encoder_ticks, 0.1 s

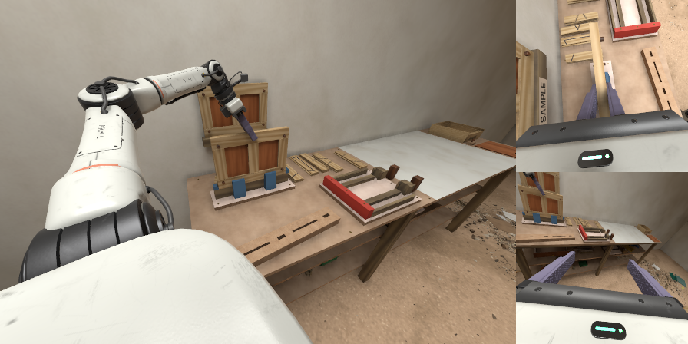R joints 13 59 50 120 -67 93 -22, 375 -335 420, 65 66 -38, 75 -64 18, 128. L joints -1 105 4 65 -59 75 -35, 461 643 283, 49 -12 -86, -19 -98 3, 21. Torso joints 402. Base. Head 57 33. Camera 118 75 541, 46 70 -55, 84 -55 0
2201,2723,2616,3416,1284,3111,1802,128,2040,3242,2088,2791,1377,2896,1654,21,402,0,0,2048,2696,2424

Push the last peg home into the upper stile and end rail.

2201,2723,2616,3416,1284,3112,1802,128,2046,3241,2085,2794,1374,2896,1657,0,402,0,0,2048,2696,2424
